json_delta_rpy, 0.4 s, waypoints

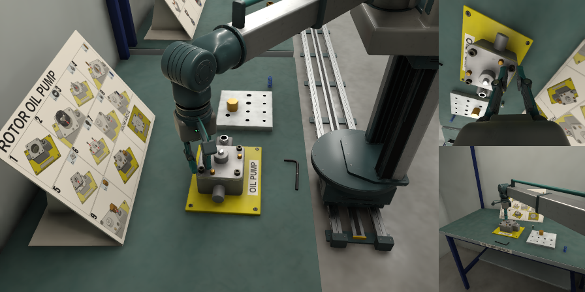R 616 799 949, -1 0 -100, 90 44 -1, 17. Base. Camera 504 1326 1477, 10 -74 -67, -99 -10 -3

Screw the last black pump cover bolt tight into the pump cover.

{"arm": {"position": {"x": 3.1, "y": 4.3, "z": 0.2}, "rotation": {"roll": 0.4, "pitch": -0.3, "yaw": 52.2}}, "base": {"forward": 0.0, "left": 0.2, "turn_left": 0.0}}
